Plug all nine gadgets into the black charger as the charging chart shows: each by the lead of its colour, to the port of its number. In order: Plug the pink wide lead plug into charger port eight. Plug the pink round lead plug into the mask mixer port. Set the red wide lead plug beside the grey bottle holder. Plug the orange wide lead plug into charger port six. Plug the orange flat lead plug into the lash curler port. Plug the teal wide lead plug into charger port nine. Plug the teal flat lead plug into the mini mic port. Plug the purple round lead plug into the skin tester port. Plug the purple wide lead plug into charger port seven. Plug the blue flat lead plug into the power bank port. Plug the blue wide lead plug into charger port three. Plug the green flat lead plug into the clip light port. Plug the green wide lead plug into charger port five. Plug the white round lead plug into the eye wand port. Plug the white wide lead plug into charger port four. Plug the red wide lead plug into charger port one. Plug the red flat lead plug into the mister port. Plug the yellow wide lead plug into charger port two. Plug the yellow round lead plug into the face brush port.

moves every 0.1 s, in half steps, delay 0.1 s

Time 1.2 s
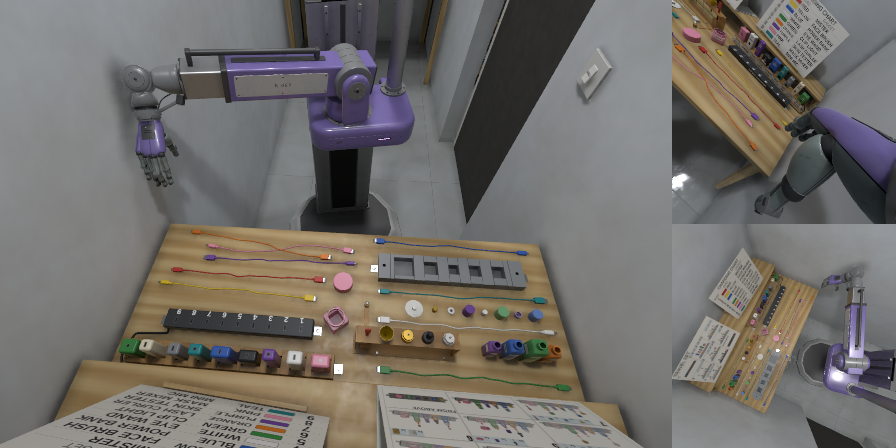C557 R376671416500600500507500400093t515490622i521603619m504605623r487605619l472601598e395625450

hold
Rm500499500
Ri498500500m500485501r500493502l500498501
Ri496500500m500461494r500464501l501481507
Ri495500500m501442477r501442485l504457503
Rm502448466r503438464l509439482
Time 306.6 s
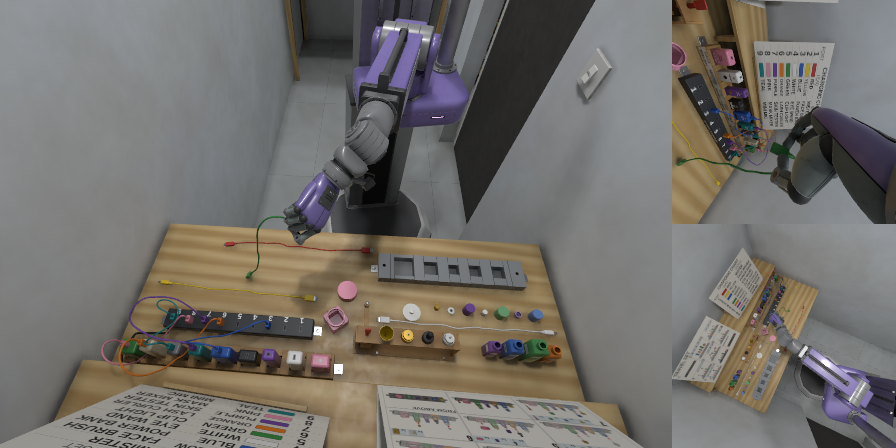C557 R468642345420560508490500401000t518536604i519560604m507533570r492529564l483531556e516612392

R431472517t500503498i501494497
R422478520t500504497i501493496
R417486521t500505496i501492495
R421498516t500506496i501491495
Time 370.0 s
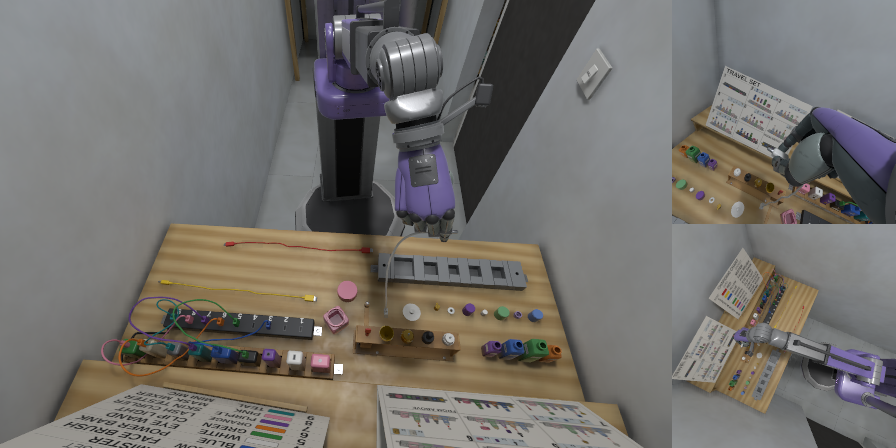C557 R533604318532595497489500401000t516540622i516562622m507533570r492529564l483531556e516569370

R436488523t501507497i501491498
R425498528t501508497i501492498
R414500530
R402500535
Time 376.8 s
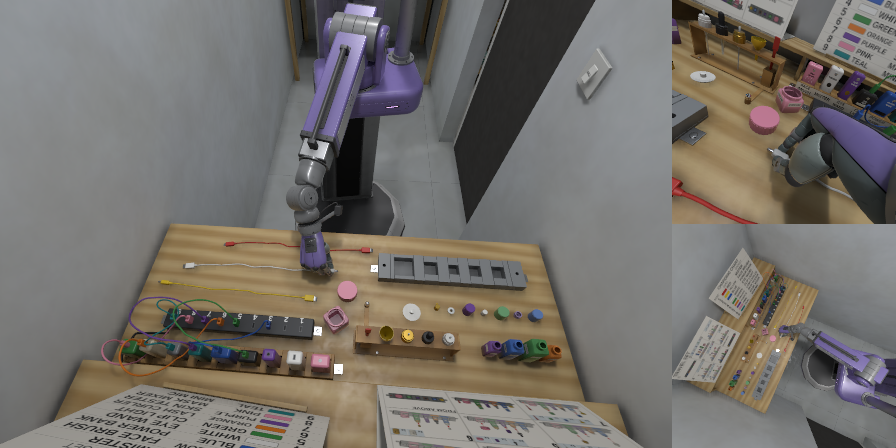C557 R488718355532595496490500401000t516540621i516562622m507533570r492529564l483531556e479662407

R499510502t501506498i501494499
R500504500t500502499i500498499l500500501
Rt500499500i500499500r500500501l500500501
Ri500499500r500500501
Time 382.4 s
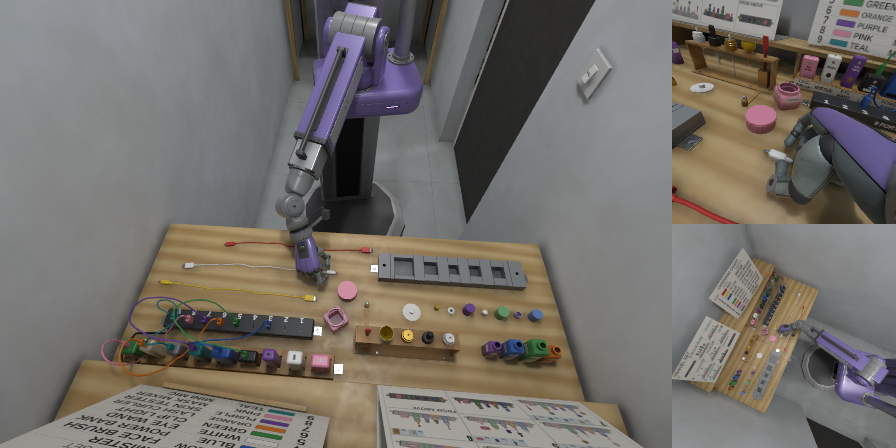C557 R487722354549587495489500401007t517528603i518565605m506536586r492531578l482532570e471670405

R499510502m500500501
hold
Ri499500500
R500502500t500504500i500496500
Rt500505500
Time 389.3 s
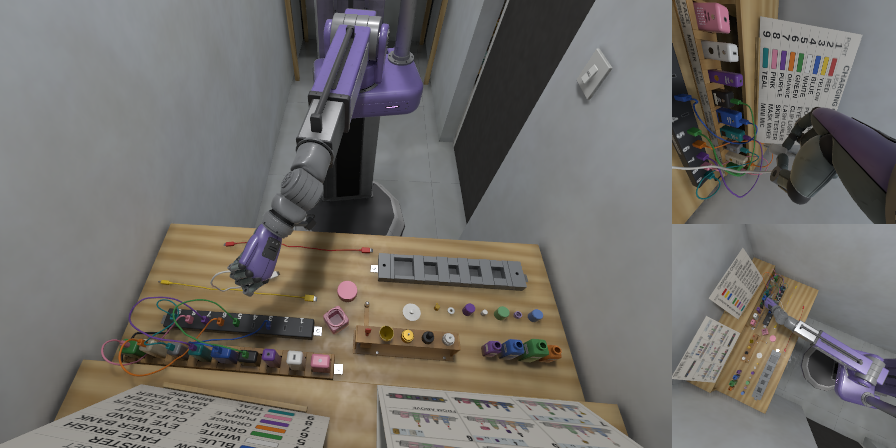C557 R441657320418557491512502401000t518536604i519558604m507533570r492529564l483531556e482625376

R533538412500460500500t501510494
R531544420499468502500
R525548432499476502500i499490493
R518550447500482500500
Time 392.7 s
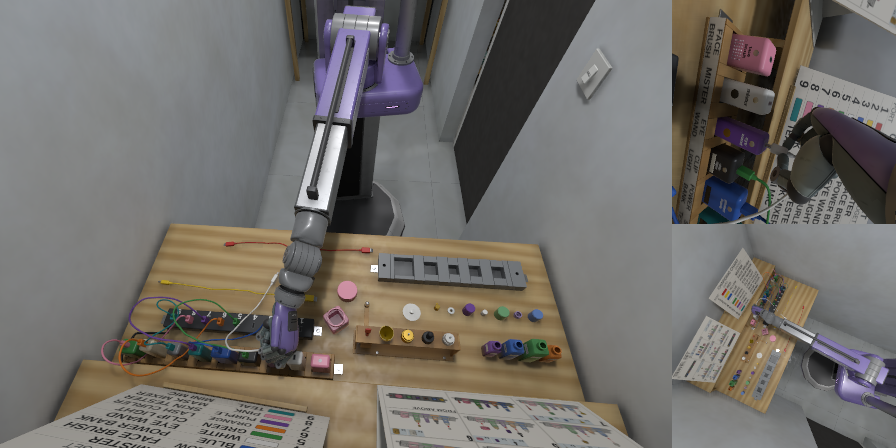C557 R451688291423554467544508411000t518536604i519557603m507532571r492529564l483531557e480650355

R501508503t503523484m500500499
R499510502499502502500
R497510501
R497510501500502500500
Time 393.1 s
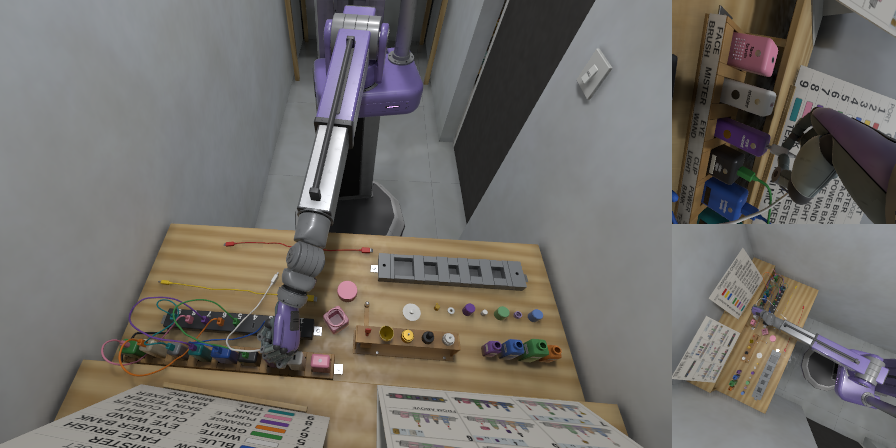C557 R451688291421552466543507410000t517537604i519557603m507533570r492529564l483531557e482652356

hold
hold
hold
R495508503492500497500
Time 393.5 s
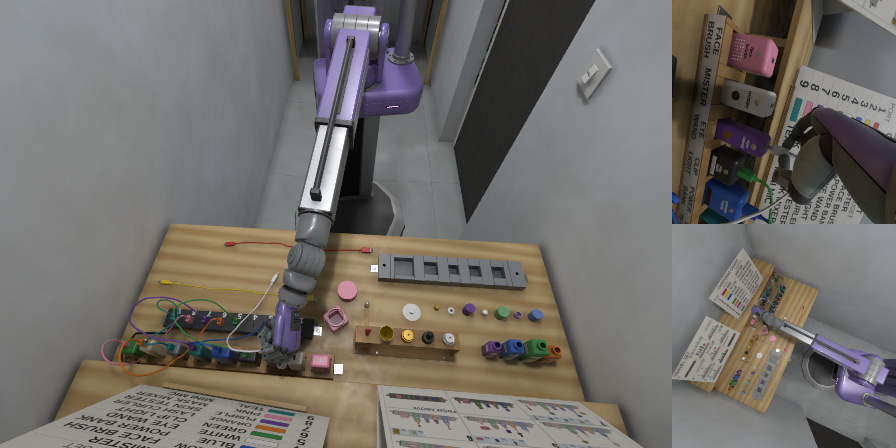C557 R451688291421552467542506410000t516537604i519557603m507532570r492529564l483531557e482653356

R497510503487500494500
R497512503
R495512503498502499500
hold
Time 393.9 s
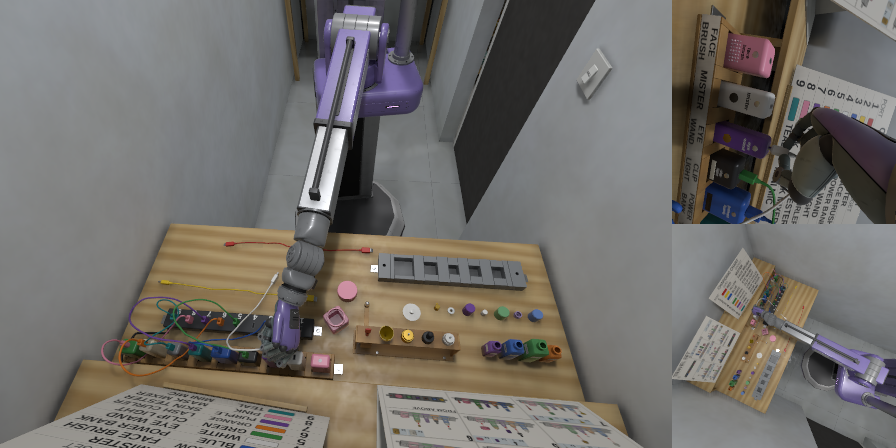C557 R451689291423552464542500409000t516537604i519558603m507532570r492529564l483531557e481654357

R496512501500502500500
R496514501
hold
R497508501500502500500
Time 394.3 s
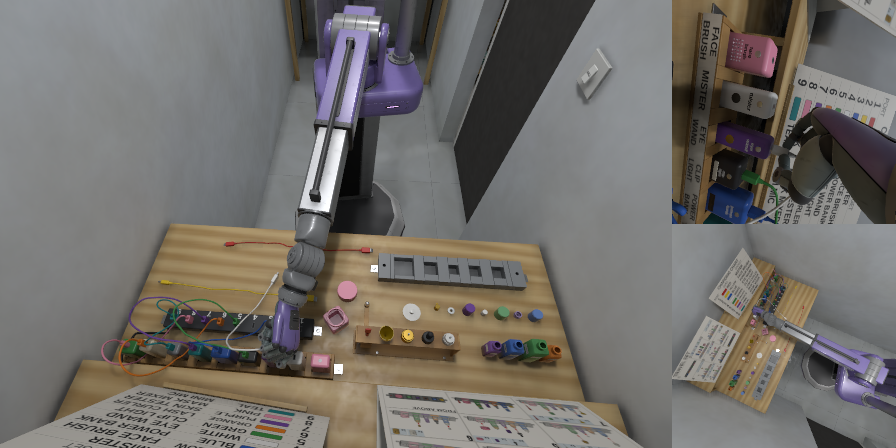C557 R451690291423552465541500409000t516537604i519557603m507532570r492529564l483531557e481655357

R496508501
hold
Rt506522483m500500499
hold
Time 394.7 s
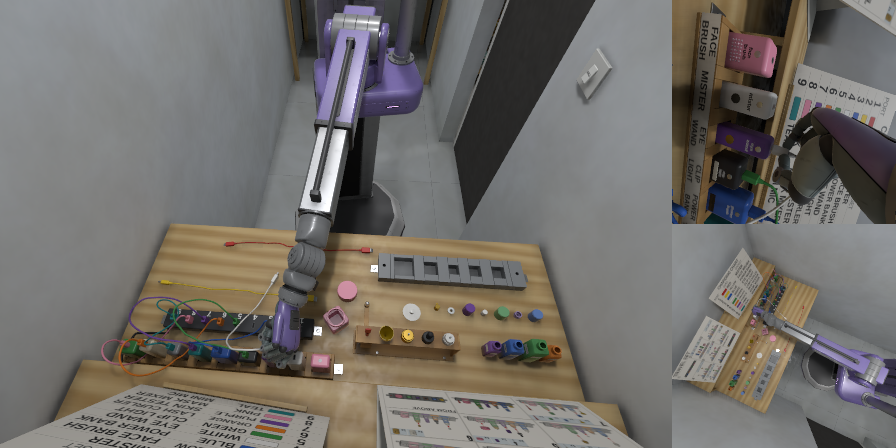C557 R451690291422552465541499409000t516537604i519557603m507532570r492529564l483531557e482655357

R497508501499500502500
R497508501497498501500
R499508504496498499500
R499506504
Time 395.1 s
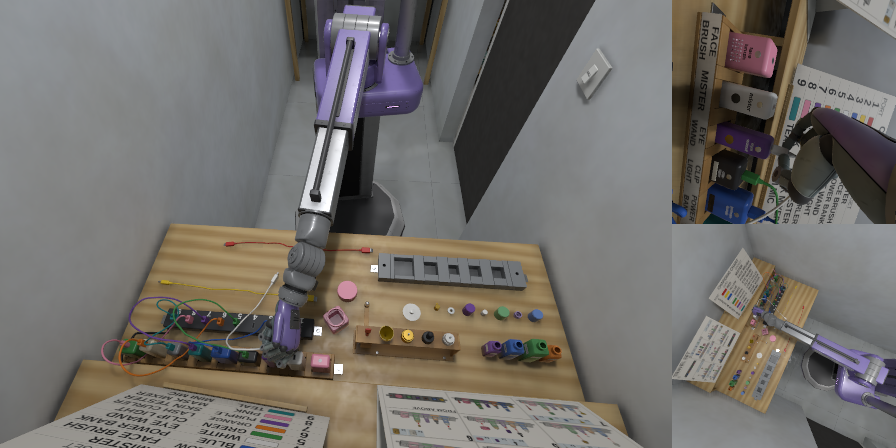C557 R451690291423552464541498409000t517537604i519558603m507533570r492529564l483531557e482656358

R499506502498500499500
hold
hold
R497502501
R499498502
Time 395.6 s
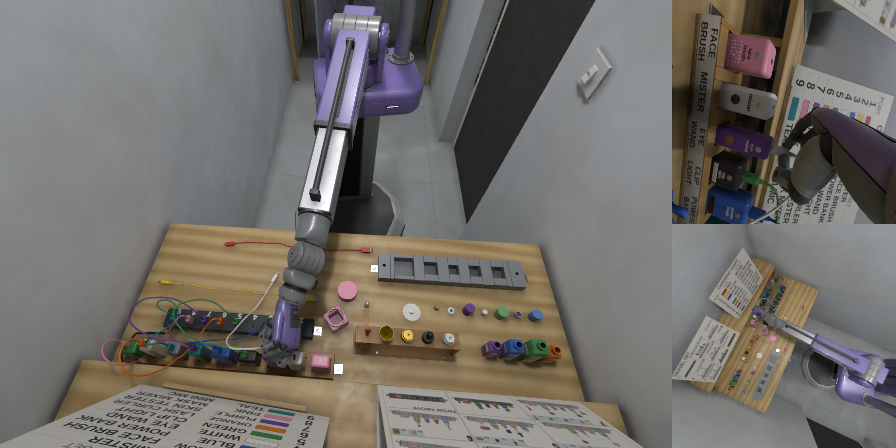C557 R451690291423552463542496409000t517537604i519558603m507533570r492529564l483531557e481656359

R499494502
R499494502t504518488i503484489
Rt501507496i501494497r500500499l501500500
Rt499500500i500501500r500500501l499500500
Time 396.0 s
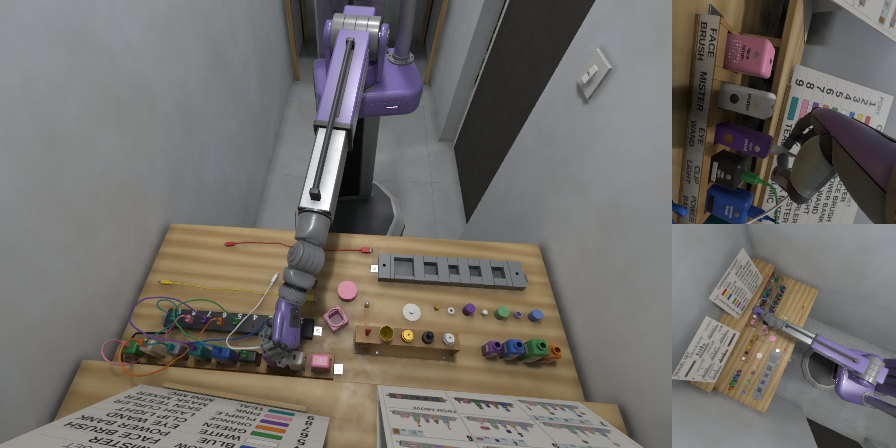C557 R451689292423552463542497409000t518537604i519557603m507533570r492529564l483531557e481655359

Rt499499500r499500500l500500501
Rt499499500r499500500l500500501
Rt500498499i500500499r500500499l501500500
Rt500496501i500502500
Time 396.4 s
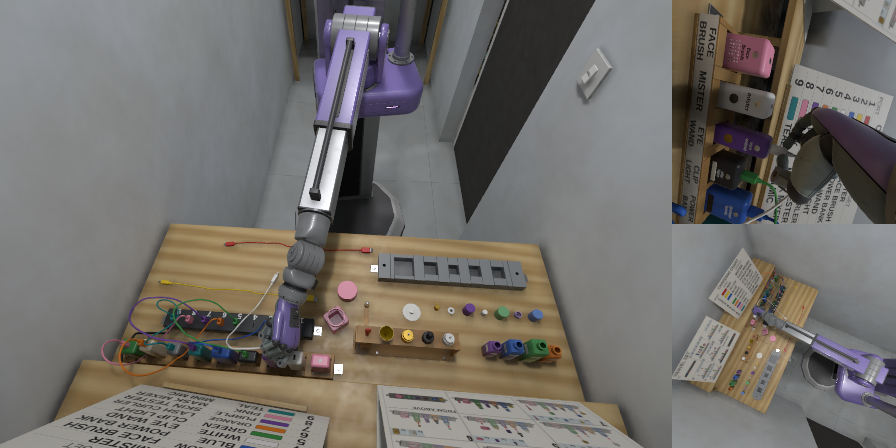C557 R451689291423552463542497409000t518536605i519560604m507532570r492529565l482531557e481655359

Rt499493500i498507501m500500505r500500503l501500504
Rt500492501i499508501m499501510r500501507l500500504
Rt500496500i499505501m499502512r500501505l500501509
Rt500499499m499502509r500500503l500501505
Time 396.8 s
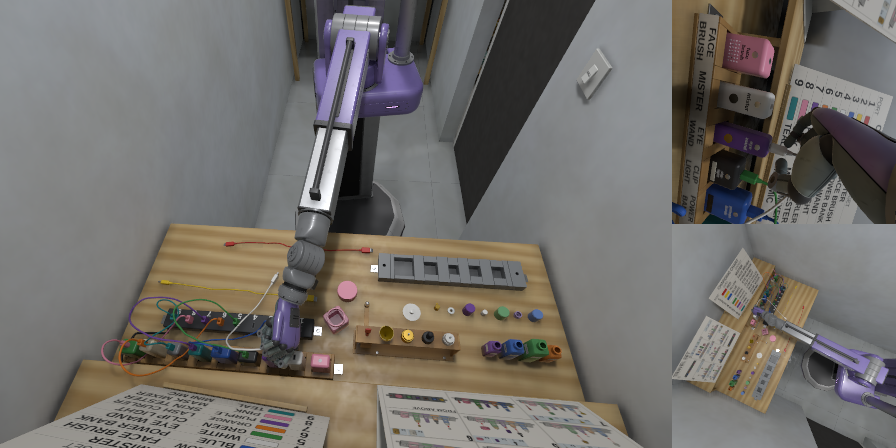C557 R451689292423552463542497409005t517529605i518566605m507532574r492529568l483531559e481655359

Rt500501499m500502507r499502507l500501505
R501496503m500501503l500502504
R504488506m500501503l500501502
R512478508m500501502r500501502l500501505
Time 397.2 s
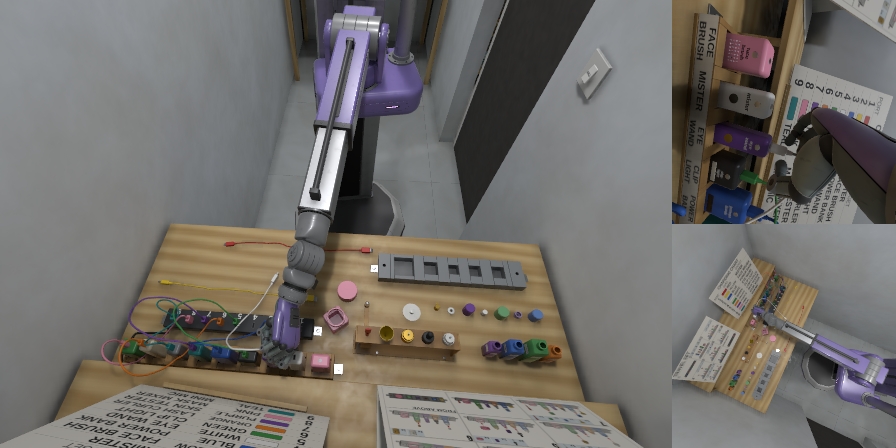C557 R451689292423552463542497409008t517528604i518568605m506535584r491531576l482532566e482655359

R522462511m500501502l500500504
R525454513m500501502l500500502
R515470511m500501501l500500501
R504488506l500500501
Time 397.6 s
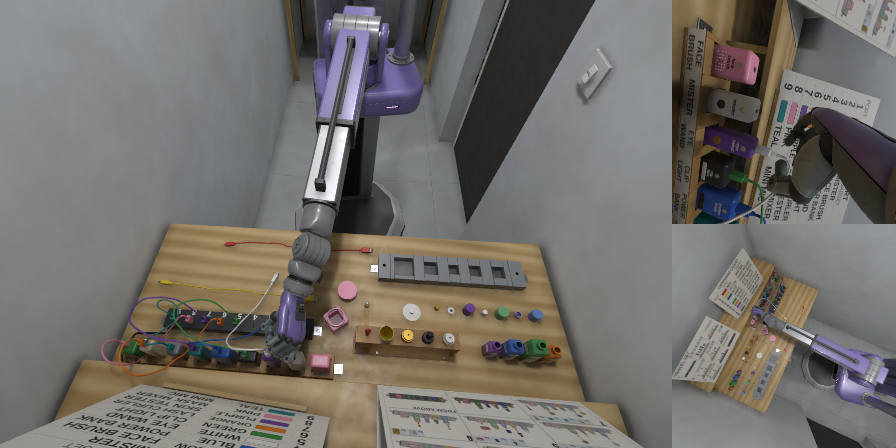C557 R455682293423552463542497409008t517528604i518567605m506536586r491532578l482532570e485649361

hold
hold
R504488525501500498500t500499500
R506480551504498493500
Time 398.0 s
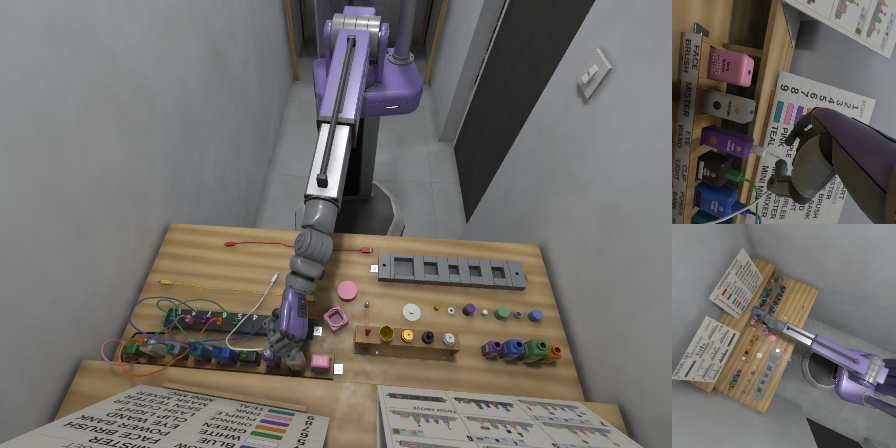C557 R456681294423552463542497409008t517528604i518567605m506536587r491532578l482532570e486648362

R500484570513492485500
R489494577521488475500
R486500580525484470500
R481510582532480462500
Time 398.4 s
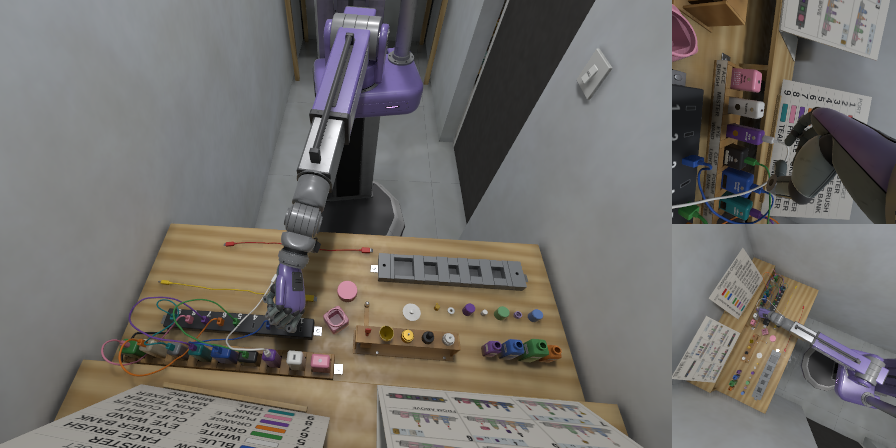C557 R456679309433565465547501412009t517528604i518567605m506536587r491532578l482532570e482641373

R477518581538478456500
R477526577539476454500
R476534572539474452500
R473542569541474453500
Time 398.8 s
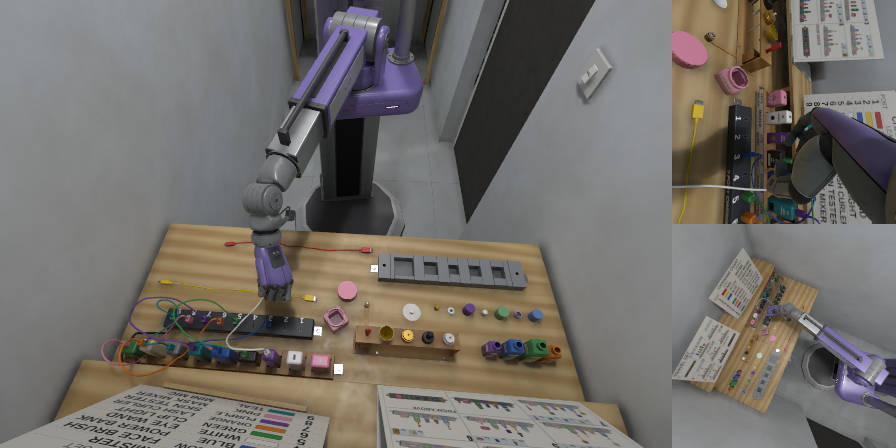C557 R453685326462589476562506422009t517528604i518567605m506536587r491532578l482532570e464635381

R470548564541476453500
R470562564541476453500
R472580560538476456500
R477596551530482466500
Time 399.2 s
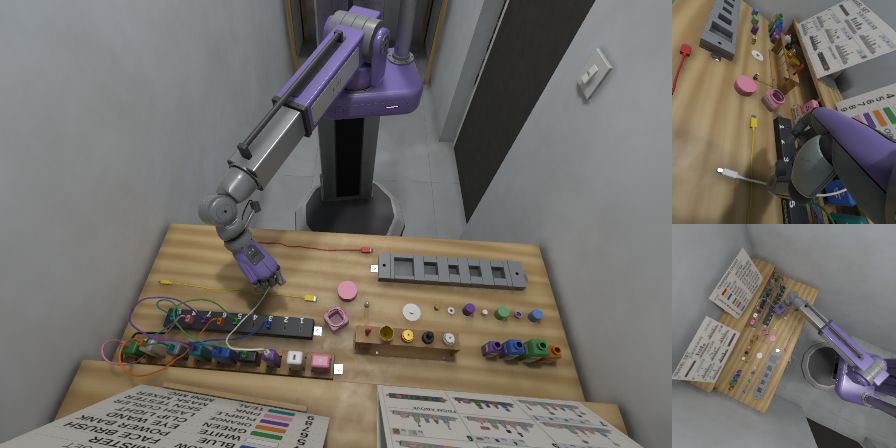C557 R448697341496600500577503437009t517528604i518567605m506536587r491532578l482532570e442641378

R483598539520490477500
R490580524
R496554511505498497500
R501528504
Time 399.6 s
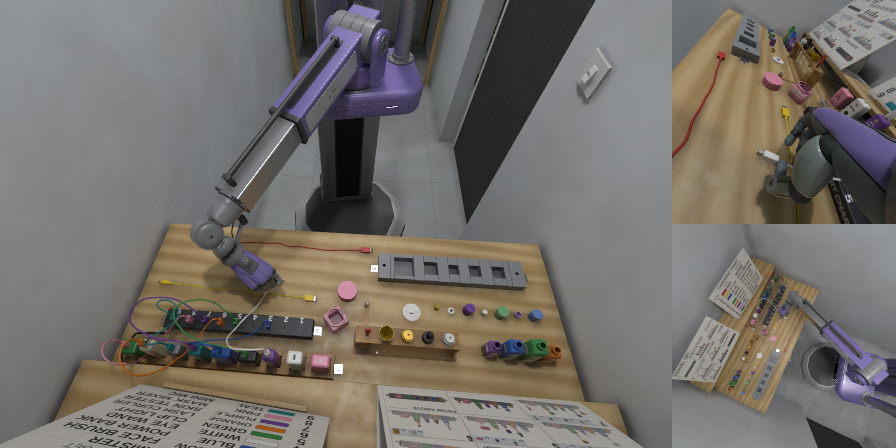C557 R445715348509599512582499442009t517528604i518567605m506536587r491532578l482532570e430660375

R499508502500500500500
hold
hold
R505508497500498500500
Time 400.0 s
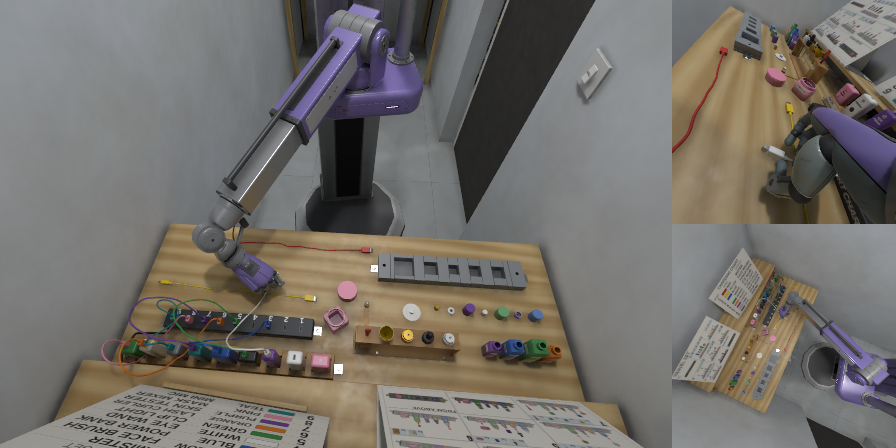C557 R445718349509599513582500443009t517528604i518567605m506536587r491532578l482532570e429663375

R511518493499496502500
R508522494
R503520499
R499516502
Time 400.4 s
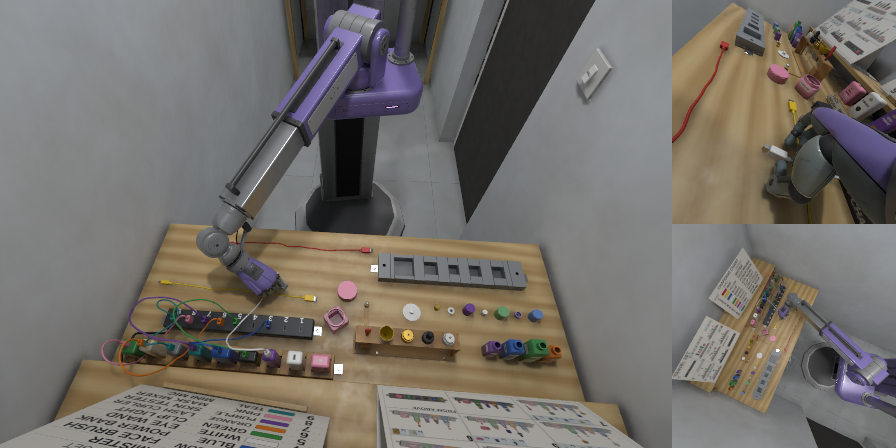C557 R447722347508599513583500444009t517528604i518567605m506536587r491532578l482532570e431666374

R499510502
R499504502
Ri500501500
Rt500504500i500497500
Rt500505500i500495500
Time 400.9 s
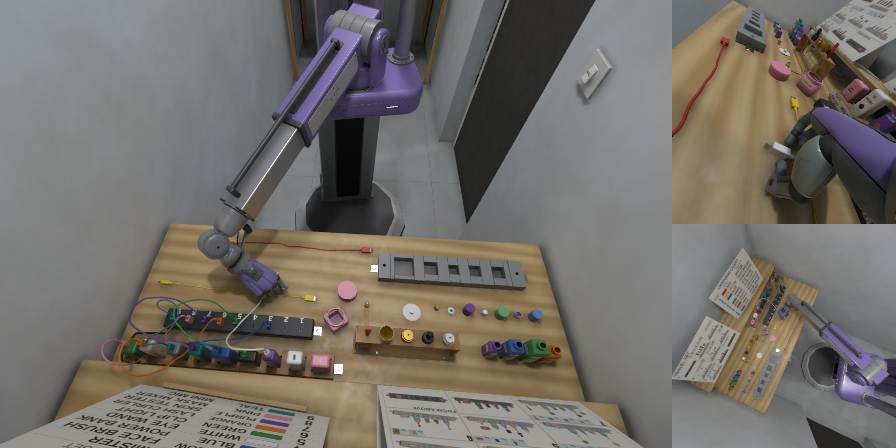C557 R446724347508599513583500444009t517528604i518568605m506536587r491532578l482532570e430668374

hold
Rt500503500i501495500
Ri501495499
Ri501495499
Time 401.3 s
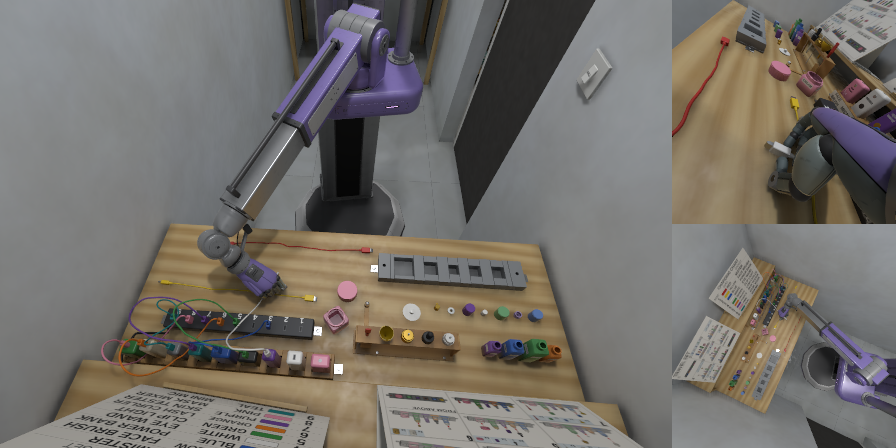C557 R446724347508599513583500444001t517533604i519562605m506536587r491532578l482532570e430668374

R502500501t500502500i500495499
Rt500503500i500495499
Rt500504500i501495499
Rt500501500i500499499
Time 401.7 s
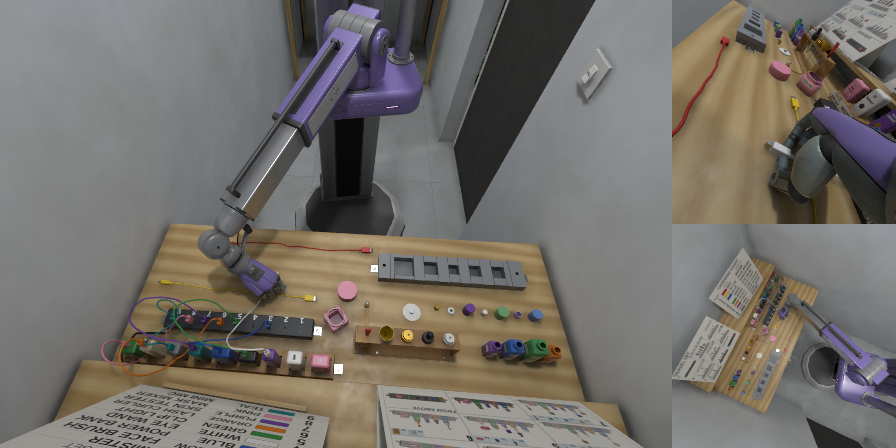C557 R446724347508599513583500444000t517534604i519556604m506536587r491532578l482532570e430668374

Rt501503498i501497497m500499498r500499497l501500499
Rt501505497i501495496m500498496r500499496l502499496
Ri501494496m500498496
Rt500506497i501493496m500498496r500499496l502499496
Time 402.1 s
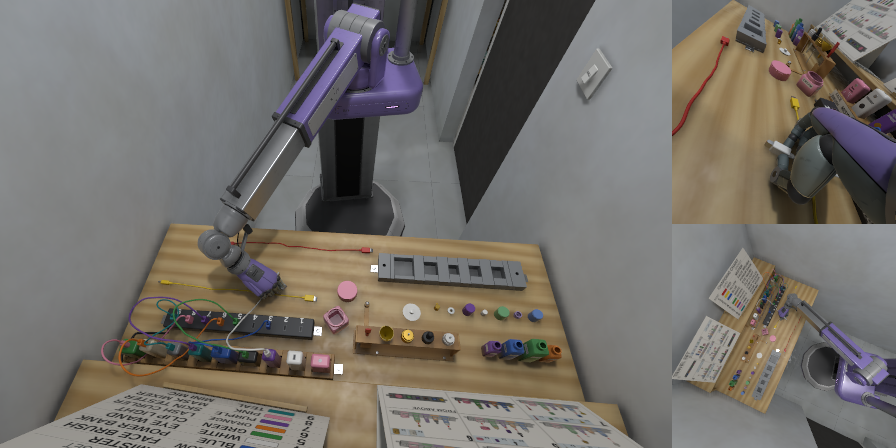C557 R447724347508599513583500444000t518536604i519556603m506535584r491531576l483531568e431668374

Rt500505497m500498496r500499496l501499496
Rm500498496r500499496l501499496
Rm500499496r500499496l501499496
Rm500499496r500499496l501500496
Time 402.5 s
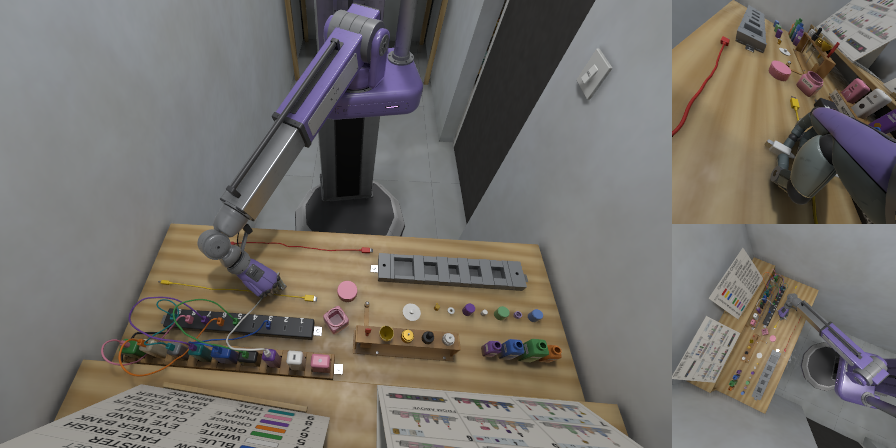C557 R447724347508599513583500444000t518537604i519556603m507533580r492530572l483530563e430668374

Rm500499496r500499496
R502500501m500499496r500499496
Rm500499496r500499496l500501498
hold
Rm500500497r500500496
hold
R500500500502500501500
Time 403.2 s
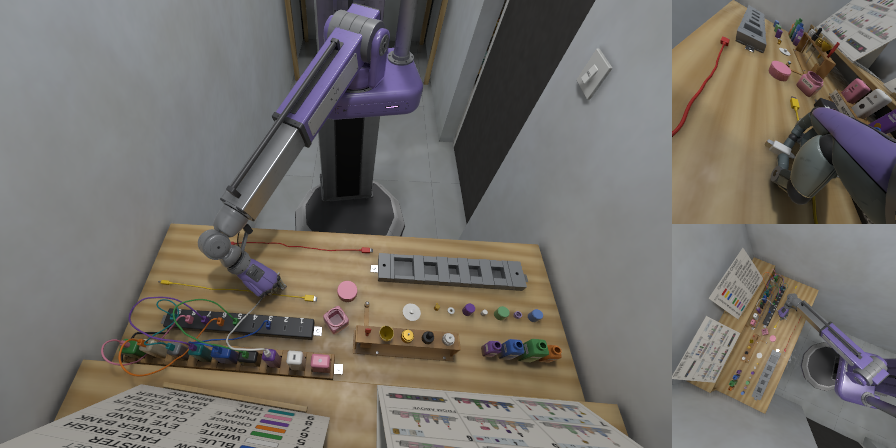C557 R447724347508599513583500444000t518537604i519557603m507532572r492528566l483531557e431668374

R502494501506500508500m500501498r500500497
R506488502513502519500
R509482503520506528500
R511480504528508537500
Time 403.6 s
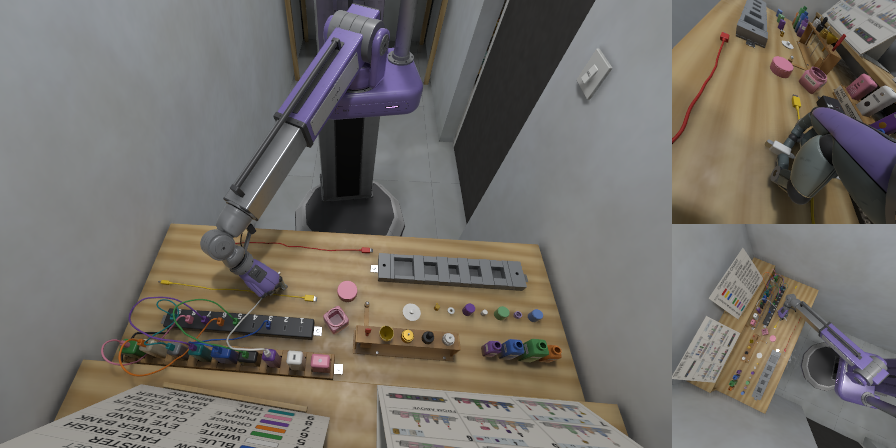C557 R447723348499598520582512443000t518537604i519557603m507532570r492528564l483531557e434666372

R513488504530508542500
R515496505530506542500
R513504506527506539500
R513508506523506533500
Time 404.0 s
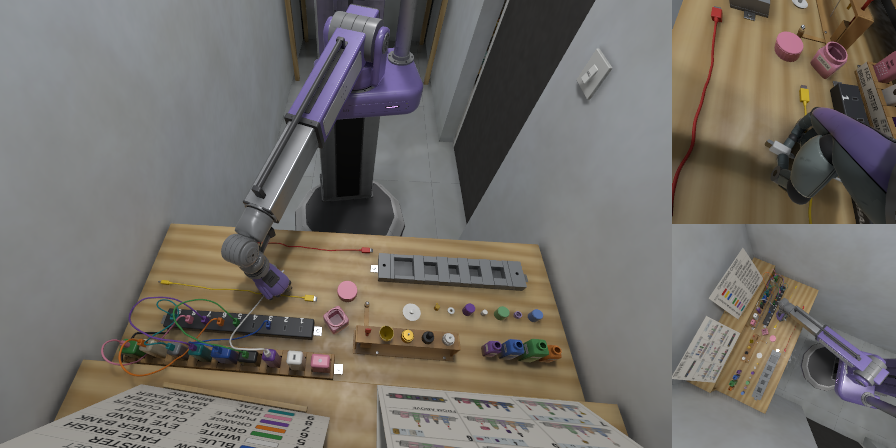C557 R449721350473587541570546445000t518537604i519557603m507533570r492528564l483531557e448659365

R509508505516504522500
R505504504508500513500t500504498i501495497
R501502504504500506500t500501499i500498499r500500499l501500500
Rt500499500i500501500r500500499l500500499
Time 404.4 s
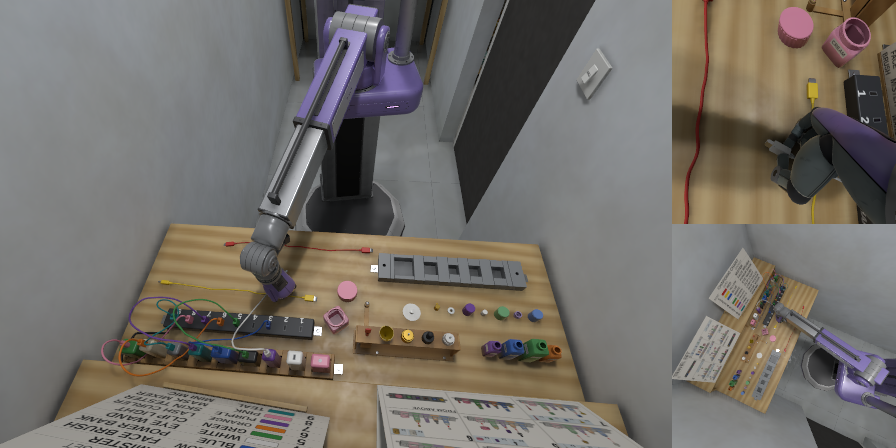C557 R450722351462579549561561449000t518537604i519557604m507533570r492528564l483531557e458660360

Rr499500500l500500501
R501504503t500499500i500501500r499500500l500500501
Rt500499499i500501500r500500501l500500501
Rt500497499i499503500r501500500
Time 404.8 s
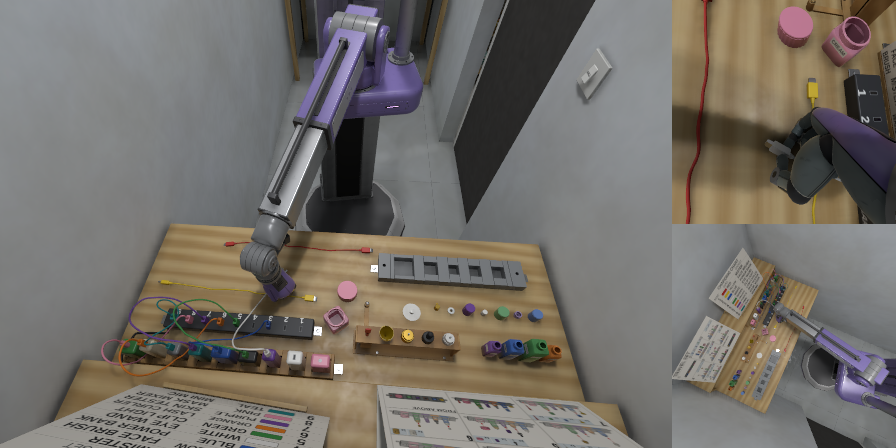C557 R450722351463579550560561449000t518535605i519558604m507533570r492528565l483531557e458660360

Rt500493500i499509501m500500504r500500503l500500502
Rt499489500i498514501m500501507r500501506l500500508
Rt500492501i498516502m500502512l500499508
Rt499497500i498515502m500502507r499502508l500501507
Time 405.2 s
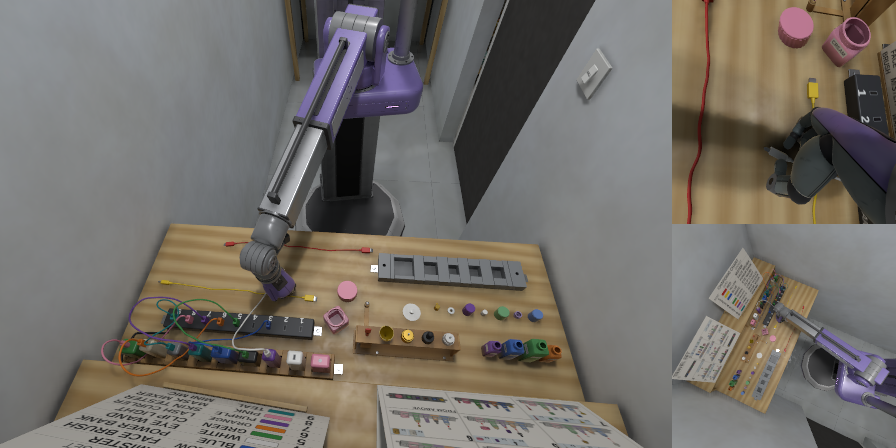C557 R450722351463579549561561449006t518527604i518563604m507533575r492529569l483531561e458660360

Rt500501500i498513502m500502506r499502506l500501503
Ri498513503l500501502
R503506497i498513503m499501503r500501503l500501502
R506506496i498513504m499501503l500501505
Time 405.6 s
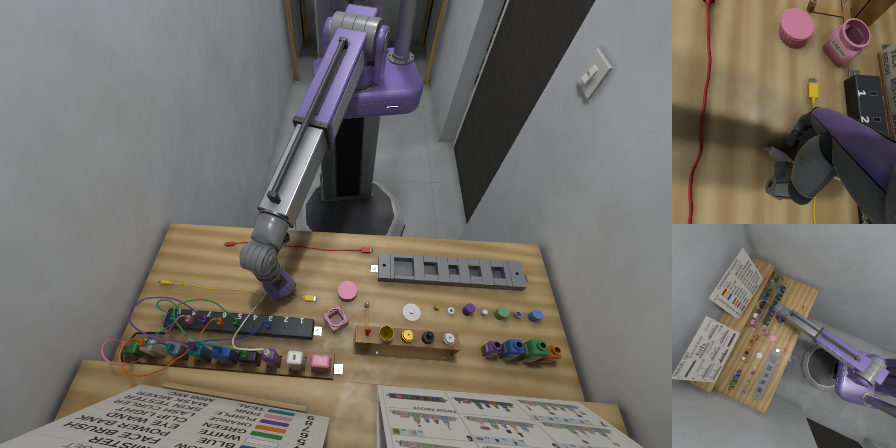C557 R450721351463579549561561449010t518526604i518567603m507535582r491531576l482531566e458660361

R508504494i498513504m500501503
R509502492i498513504m500501503
R509502492i498513505
R508500494500500500500
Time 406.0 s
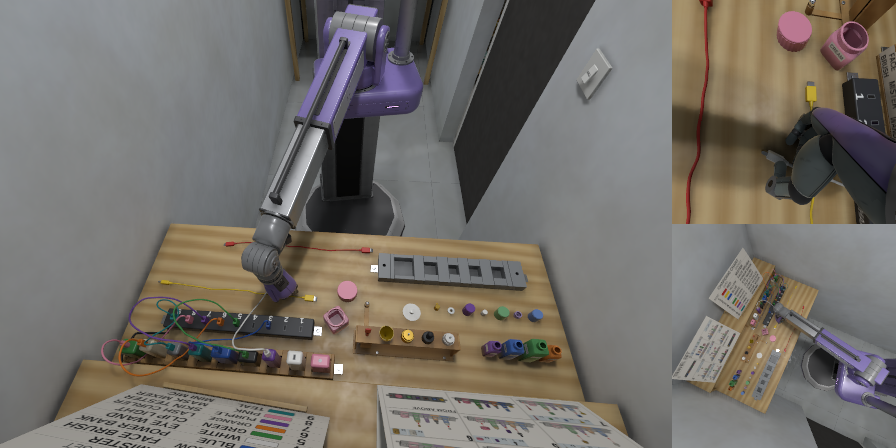C557 R451721350463578550561561449011t518526604i518569604m506536586r491531578l482532570e459659360

R503490497496502494500m500500501
R500482500489504484500i498511504
R494478506478506470500i498506502
R490478511468510456500i500497500
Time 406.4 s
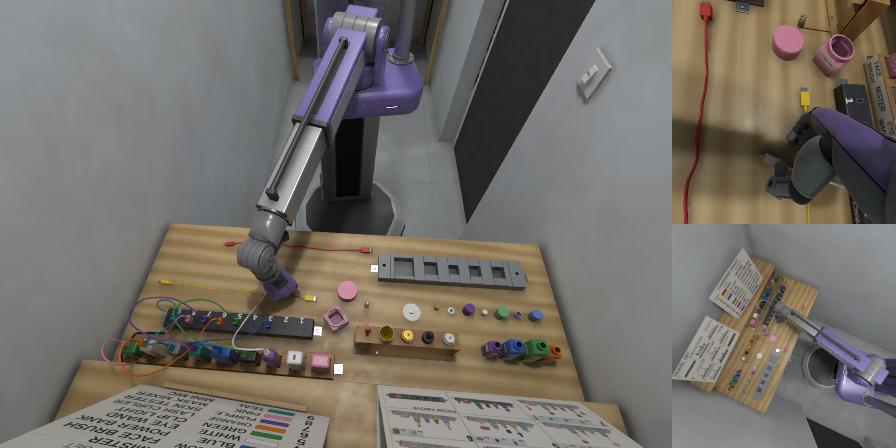C557 R452718349471584546564553445017t518526604i516580608m506536587r491531578l482532570e457657361

R489488513463514446500i502490498
R489500513463514446500i502490497
R491506509470510458500
R492506506478508472500i500497499
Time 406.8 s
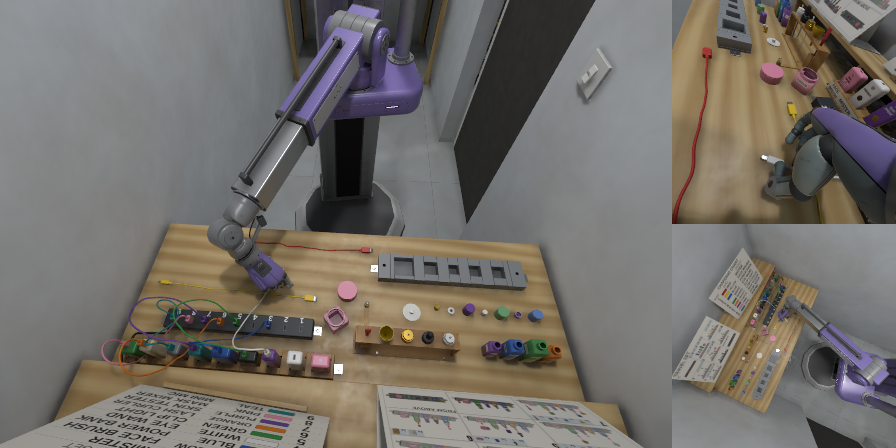C557 R451717351507597524571512430012t518526604i517571606m506536587r491531578l482532570e440659375

R497504503489504484500
hold
hold
hold
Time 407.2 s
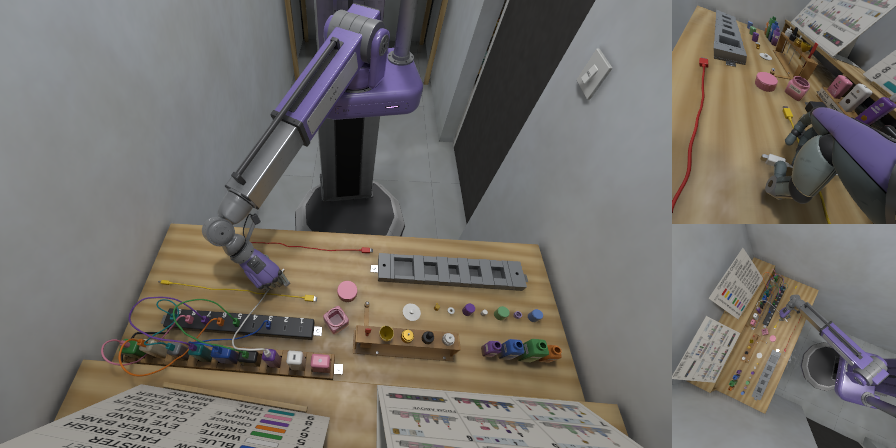C557 R451718351517597517570500428011t518526604i517570606m506536587r491531578l482532570e434664380

R502504501496488505500
R503510499491478509500
R503514499493484508500
R504518499
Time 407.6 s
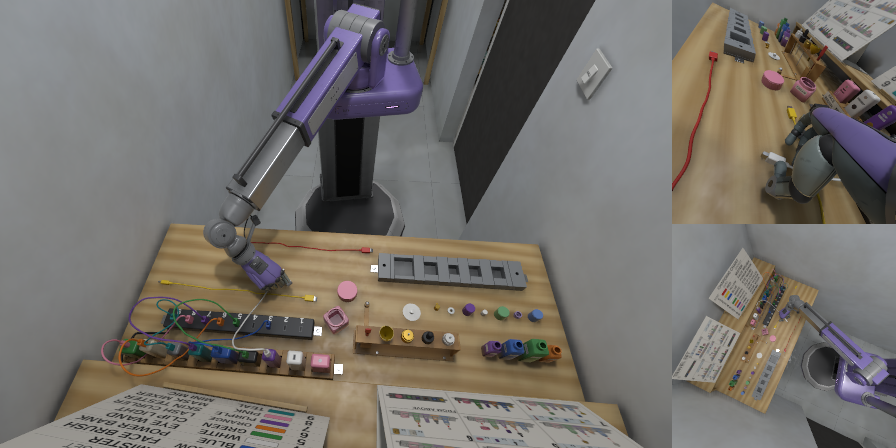C557 R451720350512598514576500435011t518526604i517570606m506536587r491531578l482532570e435664379

R508512496
R511504493
R513500492
R515500492
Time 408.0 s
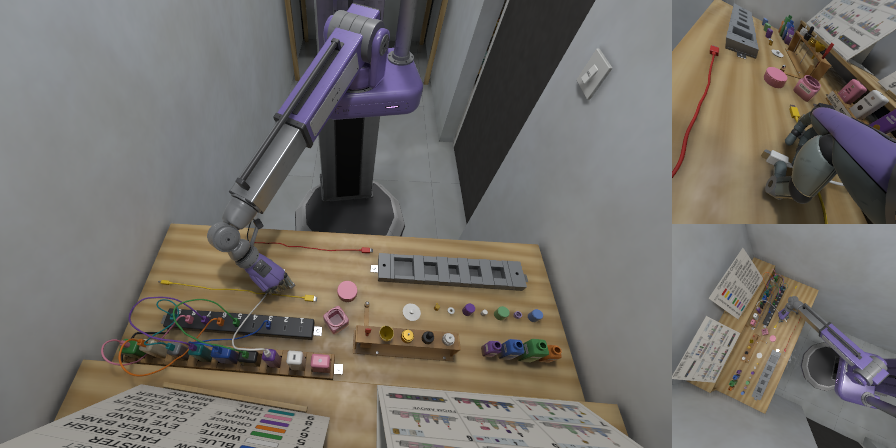C557 R453722349511598514577501436011t518526604i517570606m506536587r491531578l482532570e436666378

R515498492
R513498492
R511498493
R508498494
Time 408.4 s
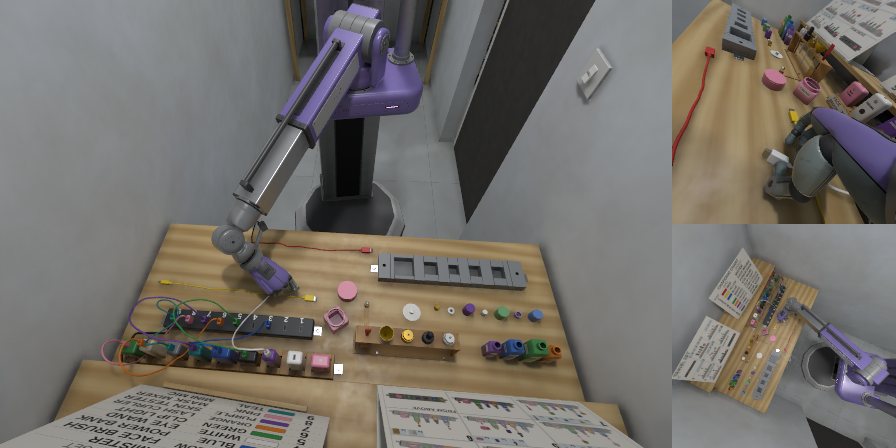C557 R456722347511598514577501436011t518526604i517570606m506536587r491531578l482532570e439666376

R505498497
hold
R502492501
R499484502
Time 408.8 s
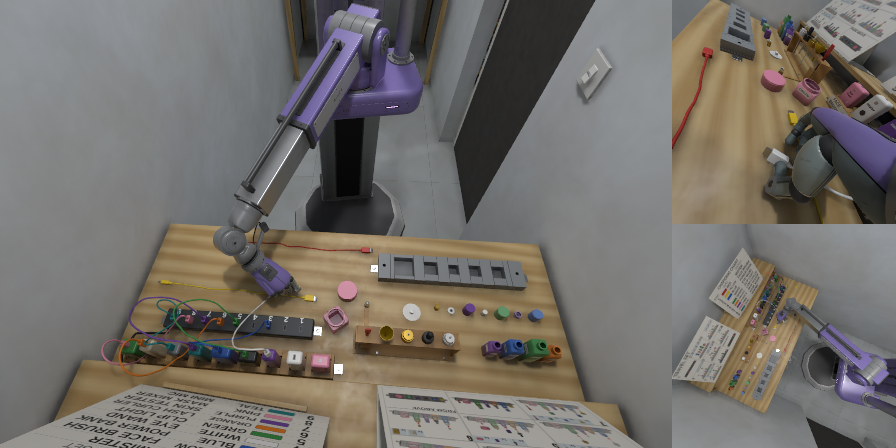C557 R457722347511598514577501436011t518526604i517570606m506536587r491531578l482532570e440666375

R491482509501502498500
R480484515501504496500
R475488517503504497500
R476494515503504499500
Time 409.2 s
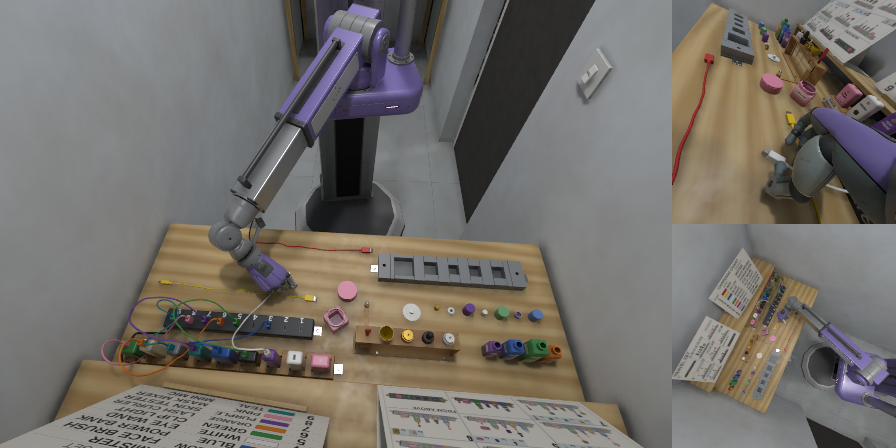C557 R454719348513598515576500435011t518526604i517570606m506536587r491531578l482532570e438664377

R486496510503502499500
R494498504
hold
hold
